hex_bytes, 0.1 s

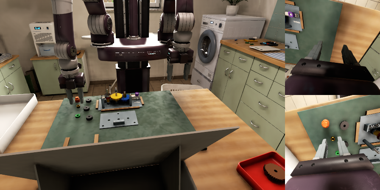R -292 394 644, 0 100 0, 99 0 17, 34. L 156 296 683, 0 100 0, 99 0 17, 65. Base. Camera 444, 0 49 87, 100 -1 0

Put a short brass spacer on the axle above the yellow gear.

803807857800800800BF7800800800800800800503800800800
